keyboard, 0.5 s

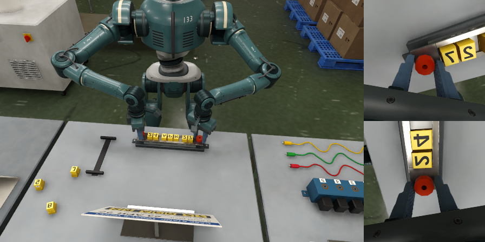R -163 766 684, 1 100 1, 10 0 -100, 33. L 91 765 663, 0 100 -1, -80 0 61, 33. Base. Camera 822, 1 71 71, 100 -2 0

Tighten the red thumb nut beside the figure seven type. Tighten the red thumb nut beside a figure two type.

R> d1 q58 l1 L> a1 q58 j1
